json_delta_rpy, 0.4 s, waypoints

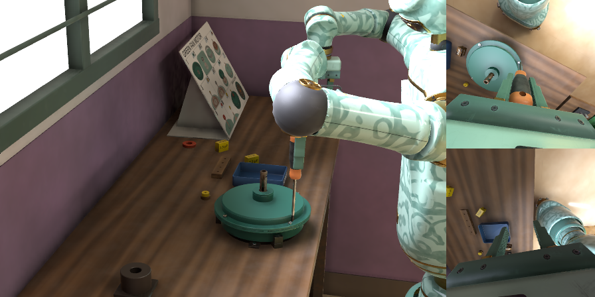R 381 -310 192, 0 0 -100, -99 -17 0, 52. L 380 122 205, 1 1 -100, -21 98 1, 31. Base. Camera 243 1558 801, 19 -91 -37, -98 -21 1

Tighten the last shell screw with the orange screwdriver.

{"right": {"position": {"x": 0.0, "y": -0.4, "z": -0.4}}, "left": {"position": {"x": -1.8, "y": -5.2, "z": 0.6}, "rotation": {"roll": -0.8, "pitch": -0.3, "yaw": 56.1}, "grip": 0.21}, "base": {"forward": -0.2, "left": -0.1, "turn_left": 0.0}}
